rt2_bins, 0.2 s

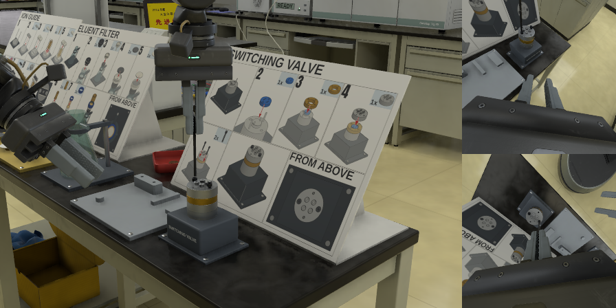R 595 -33 190, 0 0 -100, -90 44 0, 3. L 445 21 124, 54 -54 -65, -70 -71 0, 24. Base. Camera 194 -764 423, 51 80 -32, 84 -54 0

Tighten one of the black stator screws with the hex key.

0 128 128 128 128 128 213 255 128 128 128 128 128 128 200 128 128 128
